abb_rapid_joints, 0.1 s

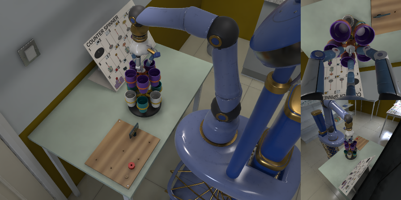R joints -6 7 -11 102 2 71 -53, 453 -27 280, 1 0 -100, 67 74 1, 35, tips 0 -27 146, 21 12 146, -21 12 146. Torso joints 529. Base. Camera -34 688 1156, 32 -52 -79, -86 -50 -2
MoveAbsJ [-6.2,6.6,-11.2,101.9,1.5,71.3,-53.0], vmax, fine, tool0;
g_MoveTo 34.5;
Set_thumb [0.0,-27.1,145.8];
Set_index [21.4,12.0,145.8];
Set_middle [-21.0,12.0,145.7];
Set_torso [528.8];
Set_base [0.0,0.0,0.0];

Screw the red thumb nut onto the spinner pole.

MoveAbsJ [-7.5,4.4,-10.1,102.2,1.0,73.1,-51.7], vmax, fine, tool0;
g_MoveTo 50.4;
Set_thumb [0.0,-32.5,146.5];
Set_index [28.6,16.5,146.6];
Set_middle [-29.2,17.1,146.6];
Set_base [0.0,-0.1,0.0];
